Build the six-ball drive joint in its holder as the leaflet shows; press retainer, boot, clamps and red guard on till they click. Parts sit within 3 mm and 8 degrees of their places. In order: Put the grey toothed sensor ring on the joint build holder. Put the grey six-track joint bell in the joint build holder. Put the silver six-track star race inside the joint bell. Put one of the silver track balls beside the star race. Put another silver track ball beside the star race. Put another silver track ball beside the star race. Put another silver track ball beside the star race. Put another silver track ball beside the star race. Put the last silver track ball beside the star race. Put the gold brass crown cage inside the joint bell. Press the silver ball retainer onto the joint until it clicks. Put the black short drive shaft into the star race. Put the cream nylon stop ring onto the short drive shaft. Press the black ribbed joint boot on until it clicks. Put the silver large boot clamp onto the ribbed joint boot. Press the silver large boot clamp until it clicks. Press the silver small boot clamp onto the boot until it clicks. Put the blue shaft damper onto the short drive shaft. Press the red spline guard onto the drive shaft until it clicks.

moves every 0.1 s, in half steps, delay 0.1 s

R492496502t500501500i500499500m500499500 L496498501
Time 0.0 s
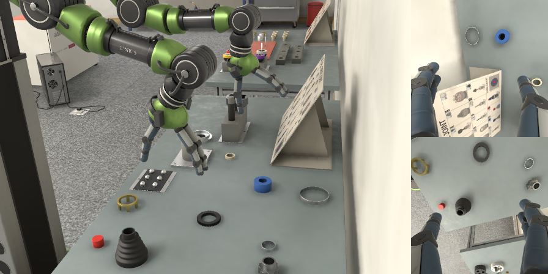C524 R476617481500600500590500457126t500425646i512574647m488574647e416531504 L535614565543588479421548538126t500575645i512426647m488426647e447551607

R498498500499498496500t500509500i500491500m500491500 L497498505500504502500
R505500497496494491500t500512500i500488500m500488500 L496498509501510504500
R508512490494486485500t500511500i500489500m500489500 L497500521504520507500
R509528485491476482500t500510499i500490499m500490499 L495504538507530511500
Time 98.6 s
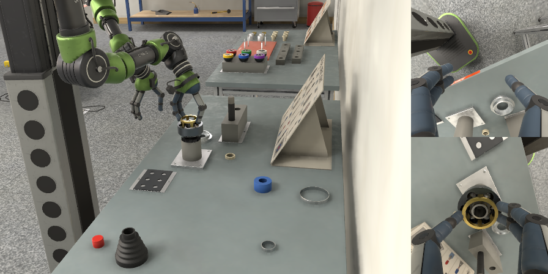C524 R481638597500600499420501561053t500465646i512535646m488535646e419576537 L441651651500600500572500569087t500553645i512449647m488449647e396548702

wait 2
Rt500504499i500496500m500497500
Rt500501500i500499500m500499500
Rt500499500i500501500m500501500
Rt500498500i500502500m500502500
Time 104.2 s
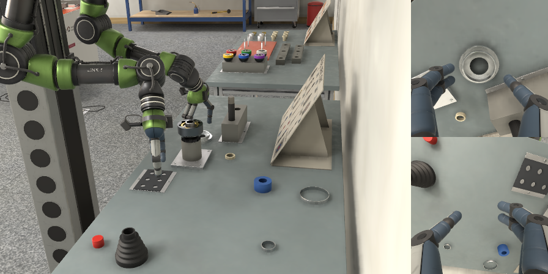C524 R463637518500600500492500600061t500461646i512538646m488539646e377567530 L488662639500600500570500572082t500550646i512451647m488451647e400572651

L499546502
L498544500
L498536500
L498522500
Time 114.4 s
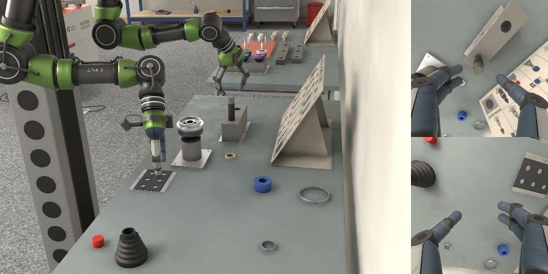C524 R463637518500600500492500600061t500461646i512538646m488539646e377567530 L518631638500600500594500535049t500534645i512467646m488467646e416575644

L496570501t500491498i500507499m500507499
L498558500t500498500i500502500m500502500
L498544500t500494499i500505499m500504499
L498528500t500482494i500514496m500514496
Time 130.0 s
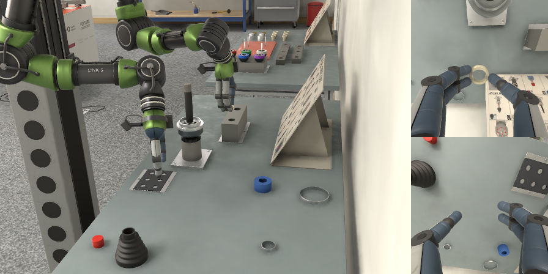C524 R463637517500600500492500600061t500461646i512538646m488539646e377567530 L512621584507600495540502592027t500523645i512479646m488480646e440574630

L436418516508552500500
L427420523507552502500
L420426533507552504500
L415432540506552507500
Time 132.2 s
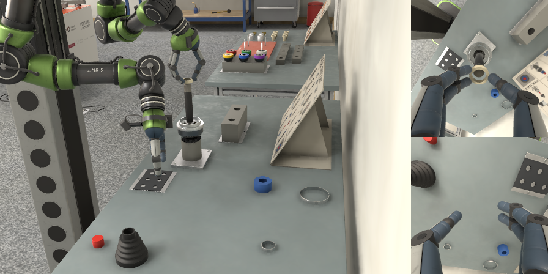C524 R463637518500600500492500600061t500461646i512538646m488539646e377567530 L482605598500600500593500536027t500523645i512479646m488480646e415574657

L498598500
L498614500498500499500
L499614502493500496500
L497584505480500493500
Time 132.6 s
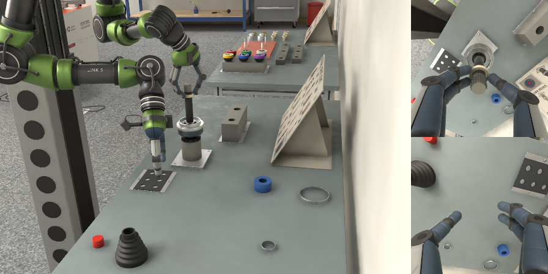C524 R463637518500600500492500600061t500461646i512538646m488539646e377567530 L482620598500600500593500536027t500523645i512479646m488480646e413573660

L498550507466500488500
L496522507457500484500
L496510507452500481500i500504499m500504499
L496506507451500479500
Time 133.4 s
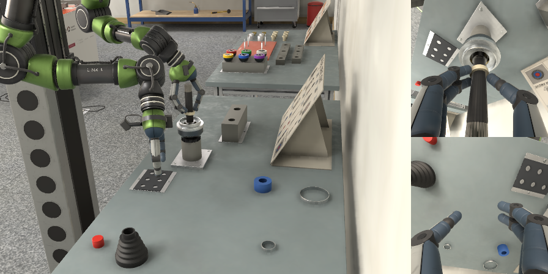C524 R463637518500600500492500600061t500461646i512538646m488539646e377567530 L481630598514592463593500536022t500520645i512480646m488483646e396566672

L500534500495500497500t500500501i500501500m500499500
L500526500
hold
Lt500501500i500501500m500499501
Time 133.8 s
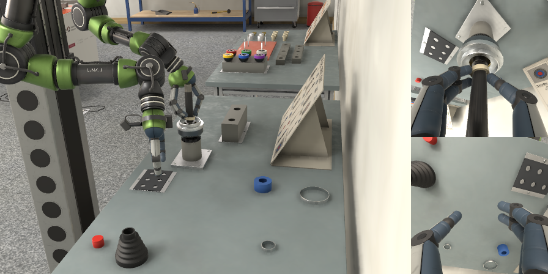C524 R463637518500600500492500600061t500461646i512538646m488539646e377567530 L481635598516589457593500536022t500520645i512480647m488482646e394565672

hold
hold
hold
hold
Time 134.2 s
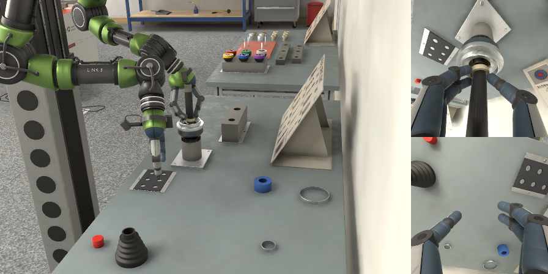C524 R463637518500600500492500600061t500461646i512538646m488539646e377567530 L481635598516589458593500536024t500521645i512479647m488481647e394565672

L502500500
L504500499
hold
hold
hold
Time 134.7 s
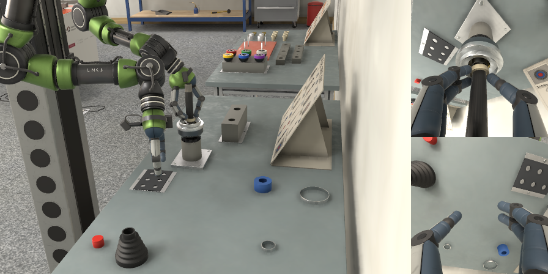C524 R463637518500600500492500600061t500461646i512538646m488539646e377567530 L482635598516589458593500536024t500521645i512479647m488481647e394565672

hold
hold
Lt500501500i500500499m500498500
Lt500504500i500497500m500495500
Lt500505500i500496500m500493500
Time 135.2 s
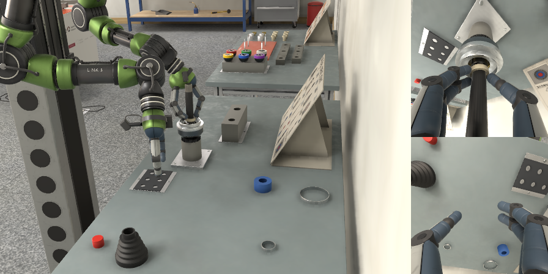C524 R463637518500600500492500600061t500461646i512538646m488539646e377567530 L482635598516589458593500536027t500523645i512478647m488480647e394565672

Li500496500
hold
Lt500501500
L498494500
L498488500
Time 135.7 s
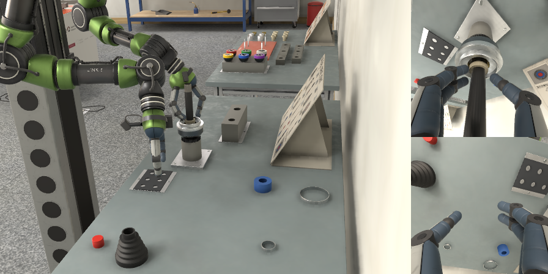C524 R463637518500600500492500600061t500461646i512538646m488539646e377567530 L482635598516589458593500536035t500526645i512474647m488474647e394565672

L498482500
L500482500
L500486500
hold
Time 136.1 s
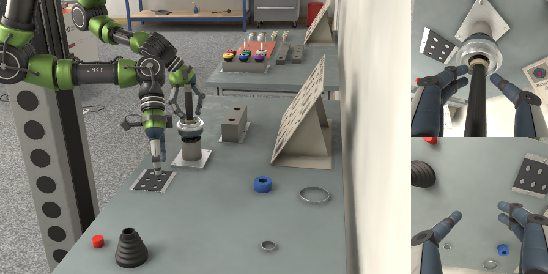C524 R463637518500600500492500600061t500461646i512538646m488539646e377567530 L482633598516589458593500536035t500527645i512474647m488474647e394565672

hold
hold
hold
R502502491500506500500t500505500i500495500m500492500 L490496511507500502500
R507506480500514500500m500490500 L482492525514500507500
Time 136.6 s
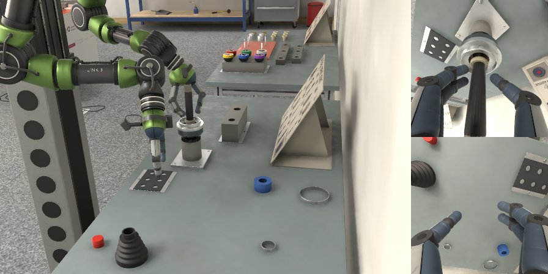C524 R463637518500600500493500600059t500462646i512537647m488538646e377567530 L482632599516589458593500536035t500527645i512474647m488474647e394565672

R517514454500524500500t500505500i500495500m500495500 L473488556525500510500
R526520432500534500500t500505500i500495500m500495500 L475484587534500514500
R530524408500540500500t500505500i500495500 L494482615539500515500
R529524396500544498500t500504499i500498500 L520478629536500513500
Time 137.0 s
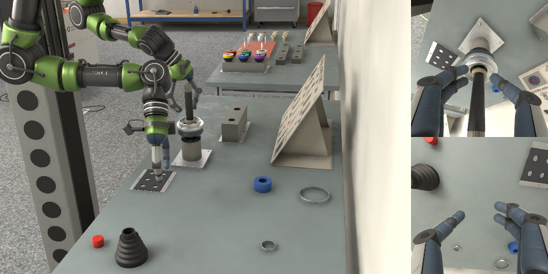C524 R466640511500600500505500600047t500467646i512532647m488530647e381569534 L478630607512595469593500536035t500527645i512474647m488474647e391563673

R518522390498546500500t500514496i500489498m500489498 L546474633534500512500
R505518389498548500500t500505499i500496499m500496499 L560468631530500511500
R486514394498548500500t500498501i500500501m500501500 L568464629530500511500
R467512401498548500500i500503501m500505501 L566464623527500510500
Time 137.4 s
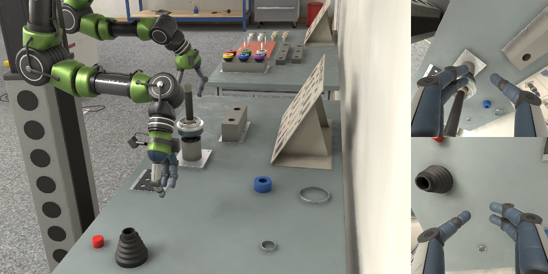C524 R469643494500600501529499596031t500476644i512525646m488524645e393573540 L484627628505599486593500536035t500527645i512474647m488474647e384564660

R442512411498548500500 L555476602523500509500
R427512422498548500500i500501500 L538492577518500506500
R414514431498546500500 L522502546
R411514440498544500500
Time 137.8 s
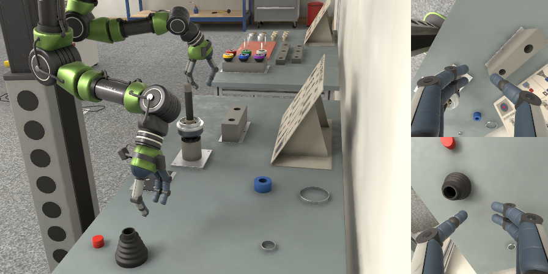C524 R461645480501600501553499585040t500471645i512528647m488528646e400574543 L492623643500600498593501536035t500527645i512474647m488474647e389568646

R423512456498536500500
R441510470498528500500
R465506484
hold
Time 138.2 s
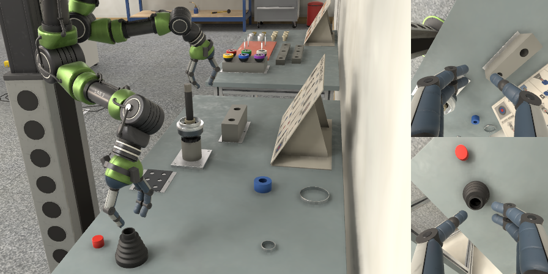C524 R450647473501600500568499574040t500471645i512528647m488528646e402574546 L493624645500600500593500536035t500527645i512474647m488474647e391569644

R493500498500504502500
hold
hold
hold
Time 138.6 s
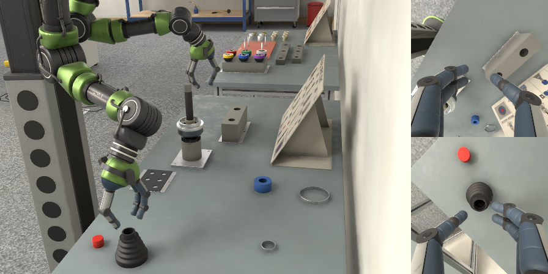C524 R448647473500600500570500572040t500471645i512528647m488528646e403574547 L493624645500600500593500536035t500527645i512474647m488474647e391569645

hold
hold
L498498500
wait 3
R498510500 L498500500
R498524500
R496540501
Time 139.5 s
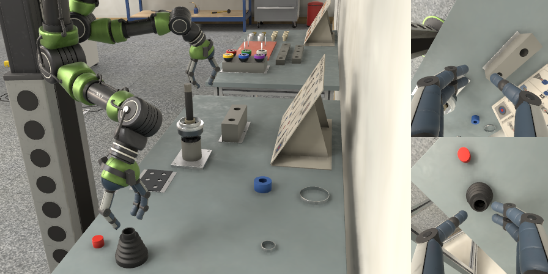C524 R448648473500600500570500572040t500471645i512528647m488528646e403574546 L493624645500600500593500536035t500527645i512474647m488474647e390569645

R498550500
R498546499
R498538499
R498522500
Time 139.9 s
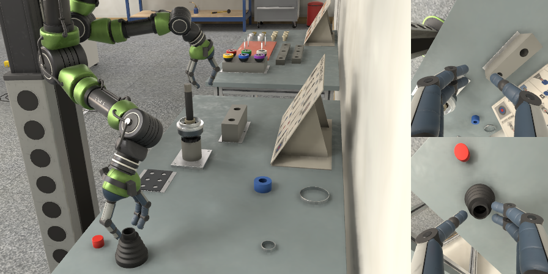C524 R448655472500600500570500572040t500471645i512528647m488528646e404574545 L493624645500600500593500536035t500527645i512474647m488474647e390569645

hold
hold
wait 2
R500500500
Rt500504500i500496500m500496500
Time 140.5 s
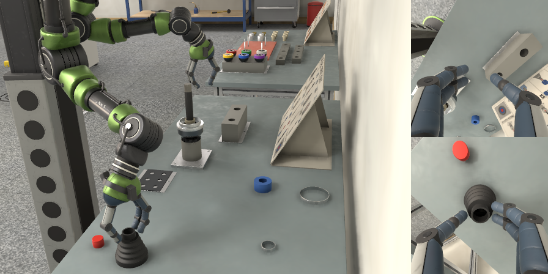C524 R448657473500600500570500572040t500471645i512528647m488528646e404574545 L493624645500600500593500536035t500527645i512474647m488474647e390569645

Rt500505500i500495500
Rt500505500i500495500m500495500
Rt500505500i500495500m500495500
Rt500505500i500495500m500496500
Rt500505500i500495500m500496500
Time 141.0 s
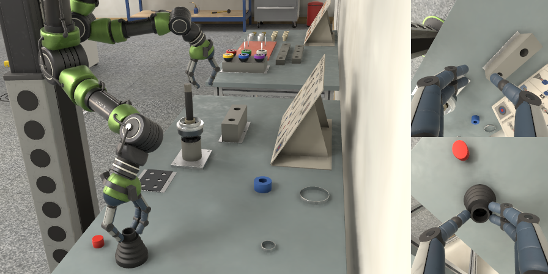C524 R448657472500600500570500572029t500476645i512523647m488523646e404574545 L493624645500600500593500536035t500527645i512474647m488474647e390569645

Rt500502499i500498499m500499499
Rt500505498i500496498m500496499
Rt500508497i500493498m500494498
Ri500493498
R498498500t500509497m500493498
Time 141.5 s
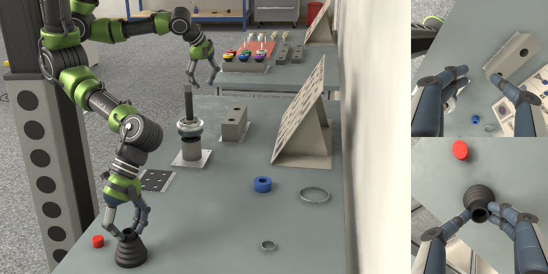C524 R448657472500600500570500572027t500478645i512522647m488522646e404574545 L493624645500600500593500536035t500527645i512474647m488474647e390569645

R500488502500496500500
R505476505498492500500
R526464514498480500500i500492498
R550454527498468500500t500504499i500495499m500497499
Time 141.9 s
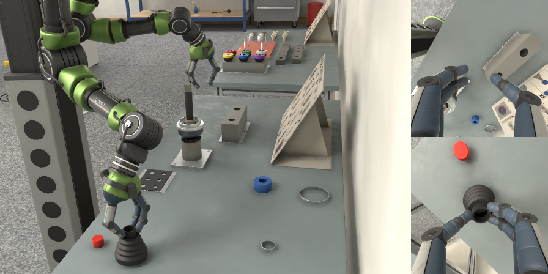C524 R449655473500600500568500573023t500480644i512521646m488520646e404574545 L493624645500600500593500536035t500527645i512474647m488474647e390569645

R577446542500458500500
R596442554500452500500i500496499
R607440564502450500500t500505499i500495499
R611440571502448500500t500506498m500495499
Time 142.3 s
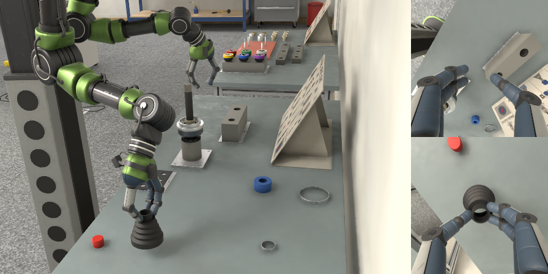C524 R462646480499600499548501588023t500480645i512520646m488520646e400574543 L493624645500600500593500536035t500527645i512474647m488474647e390569645

R610440575501448498500t500507498i500494498
R607438580501448498500
R600436584501448498500i500493498m500494499
R592434588502448500500
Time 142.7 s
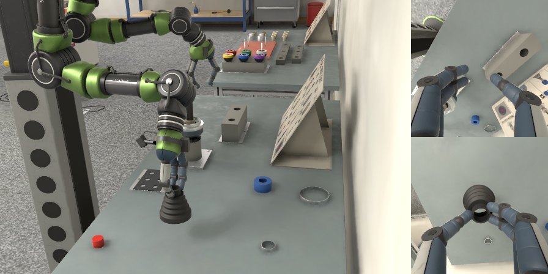C524 R477638490500600499525501597023t500480645i512520646m488520646e401574539 L493624645500600500593500536035t500527645i512474647m488474647e390569645

R581434591502448500500
R570432596502448500500
R554430600502448500500
R541428605502448500500
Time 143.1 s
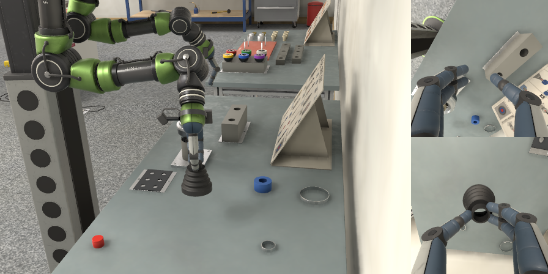C524 R491626506500600499494501600023t500480645i512520646m488520646e404575534 L493624645500600500593500536035t500527645i512474647m488474647e390569645

R527426609502448500500
R514426612502448500500
R502426615502448500500
R495426617502448500500
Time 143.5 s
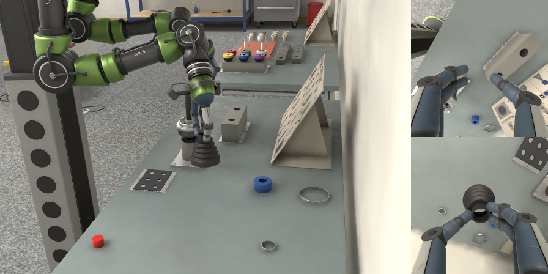C524 R494616521500600499470501596023t500480645i512520646m488520646e404575532 L493624645500600500593500536035t500527645i512474647m488474647e390569645

R487426619502448500500
R483428620502448500500
R477430621502448500500
R477432621502448501500
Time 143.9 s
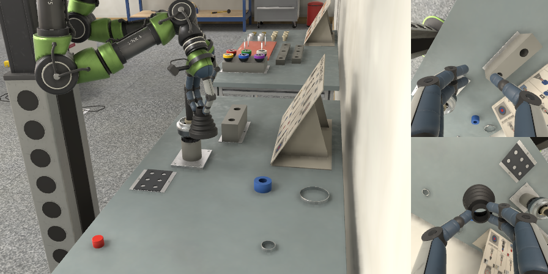C524 R493605539501600499445501584023t500480645i512520646m488520646e404575529 L493624645500600500593500536035t500527645i512474647m488474647e390569645

R475432622500448502500
R475434622500448502500
R475436622502446501500
R475440622502446501500
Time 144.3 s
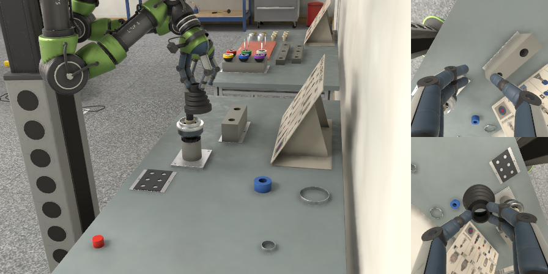C524 R489595558501600499424501565023t500480645i512520646m488520646e409575528 L493624645500600500593500536035t500527645i512474647m488474647e390569645

R475442620502448501500
R475446620502448500500
R474454618502448500500
R476462616502448500500
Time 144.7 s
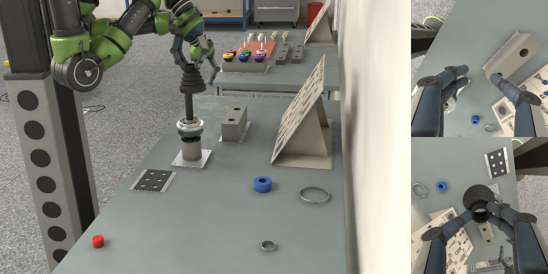C524 R485585579501600499408501539023t500480645i512520646m488520646e418576534 L493624645500600500593500536035t500527645i512474647m488474647e390569645

R478476607500450502500
R479492596500454502500
R483512572500462502500
R488526549502472500500
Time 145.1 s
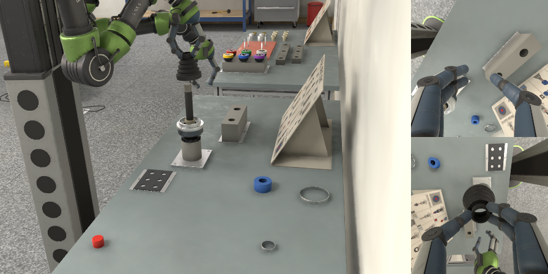C524 R482583595500600499401500514023t500480645i512520646m488520646e422575540 L493624646500600500593500536035t500527645i512474647m488474647e390569645

R492526525
Rt500504499i500496499m500496499 L498498499
hold
hold
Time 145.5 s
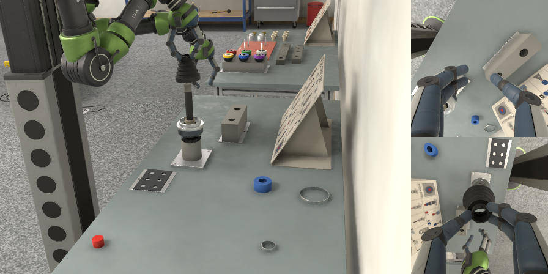C524 R482586598501600500400501507023t500480645i512520646m488520646e421575539 L493624645500600500593500536035t500527645i512474647m488474647e390569645

hold
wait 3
R497498497
hold
hold
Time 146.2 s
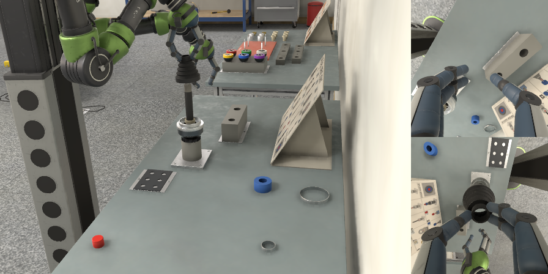C524 R482586598501600500400501507023t500480645i512520646m488520646e421575539 L493624646500600500593500536035t500527645i512474647m488474647e390569645

hold
hold
R500506498501500506500
R501518498502500510500
R501542498502500510500
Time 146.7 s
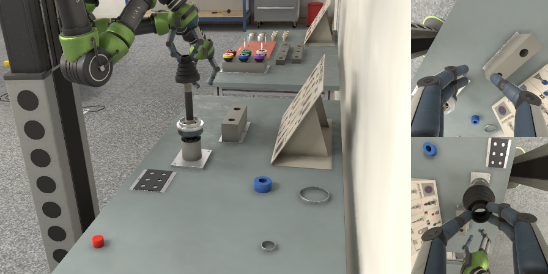C524 R481587598499600500400499507023t500480645i512520646m488520646e421575539 L493624646500600500593500536035t500527645i512474647m488474647e390569645

R501568498502500508500
R500586498
R497590497
R495582497t500506498m500495498
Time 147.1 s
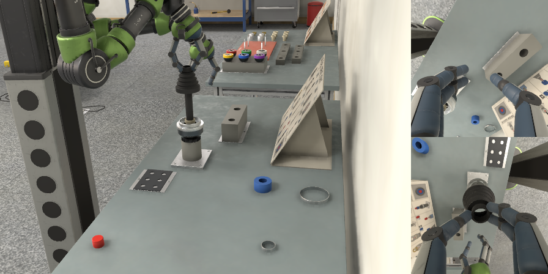C524 R482597598495600501400495507023t500480645i512520646m488520646e419576537 L493624646500600500593500536035t500527645i512474647m488474647e390569645

R498574499i500495499
R498578499t500507498m500494498
R498586500t500505499i500496499m500496499
R498584499
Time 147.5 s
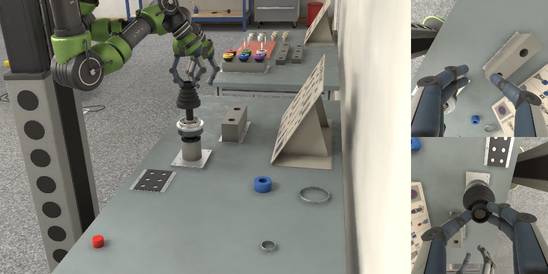C524 R482609598495600501400495507023t500480645i512520647m488520646e416576533 L493624645500600500593500536035t500527645i512474647m488474647e390569645

R498574499
R498556499t500507498i500495498m500495498
R498546499i500494498m500494498
R498536499t500505499i500497499m500496499
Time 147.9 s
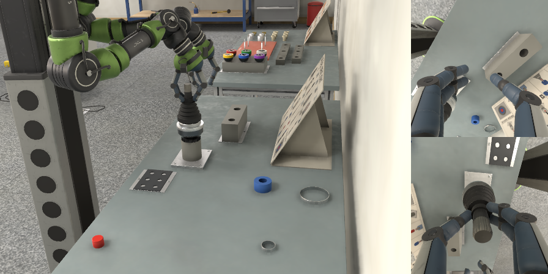C524 R482621597495600501400495507023t500480645i512520646m488519646e414576531 L493624645500600500593500536035t500527645i512474647m488474647e390569645

R498530499
R498526499
R498528499t500505498i500495499m500495498
R498530499t500506498i500494499m500495499
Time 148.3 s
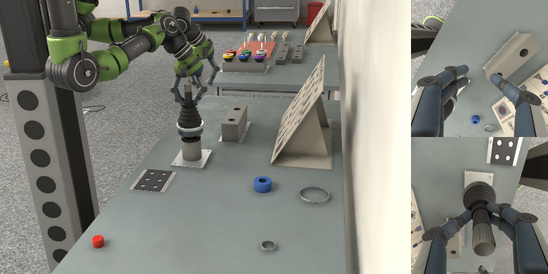C524 R482624597496600501400496507023t500480645i512520646m488520646e414576530 L493623645500600500593500536035t500527645i512474647m488474647e390568645

R498526499t500507498i500493499
R498516499
R498508499
R498498499
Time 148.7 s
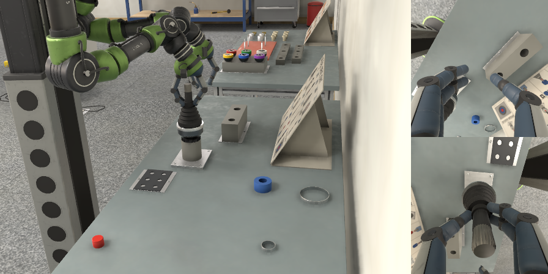C524 R482624597496600501400495507023t500480644i512520646m488520646e414576530 L493624645500600500593500536035t500527645i512474647m488474647e390569644

R498490499
R498488499
hold
Ri500495498
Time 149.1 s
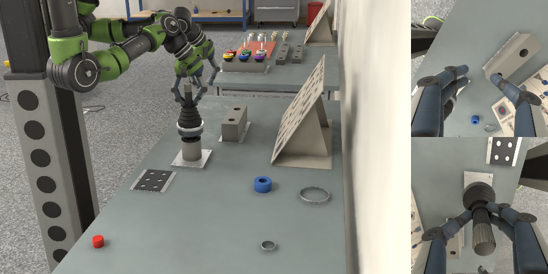C524 R482623597495600501400495507023t500480645i512520647m488520646e414576530 L493624646500600499593500536035t500527645i512474647m488474647e390569645

Ri500494498m500494498
hold
Rt500508497i500493498
Rt500506498i500495498m500496498
Rt500502500i500498500m500498500
Rt500499500i500501500m500501500
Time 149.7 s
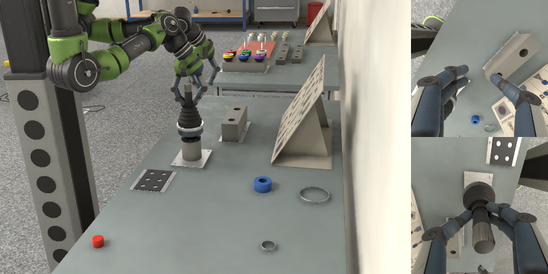C524 R482623597495600501400495507023t500480645i512520647m488520646e414576530 L493624646500600500593500536035t500527645i512474647m488474647e390569645

R498496499t500498500i500502500m500502500
Rt500497500i500503500m500503500
Rt500496500i500504500m500505500
Rt500488500i500512500m500512500
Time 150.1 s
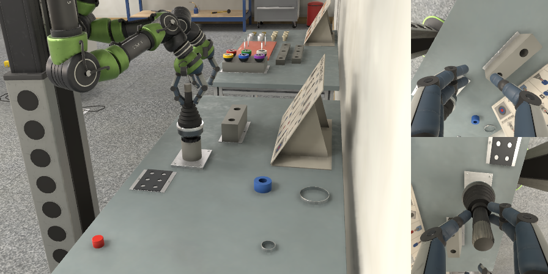C524 R482622597495600501400495507028t500477645i512522647m488522647e414576530 L493624645500600500593500536035t500527645i512474647m488474647e390569645

Rt500481500i500519500m500519500
Rt500475500i500525500m500524500
Rt500477500i500523500m500523500
hold
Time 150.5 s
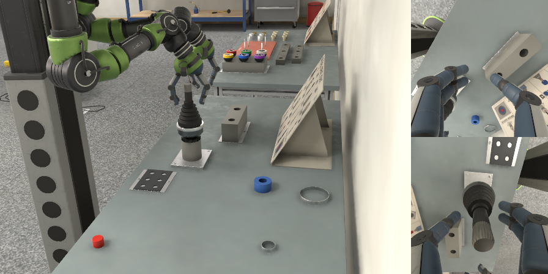C524 R482622597495600501400495507072t500455646i512544647m488544647e414576530 L493624646500600500593500536035t500527645i512474647m488474647e390569645

Ri500507499
hold
hold
R498496500
R498482499
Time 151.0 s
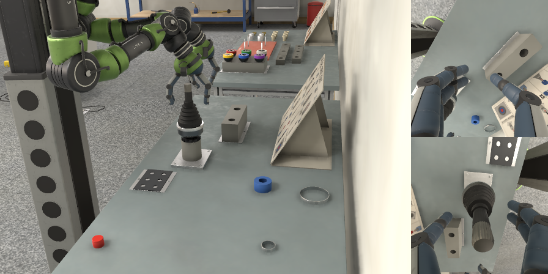C524 R482622597495600501400495507093t500444646i512554647m488555647e414576530 L493624646500600500593500536035t500527645i512474647m488474647e390569645

R500464494
R509454471500502500500
R521450443500506498500
R537460408500508498500
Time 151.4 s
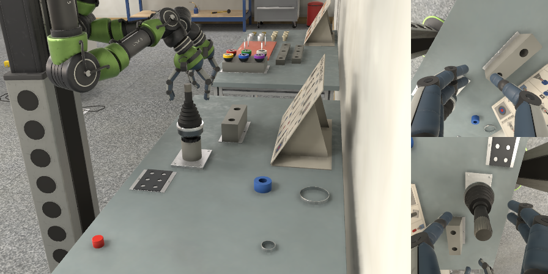C524 R482617596495600501400495508093t500444646i512554646m488555647e414576530 L493624646500600499593500536035t500527645i512474647m488474647e390569645

R549470382500508498500
R559482367500510498500
R566492362500510498500
R575500363497510497500
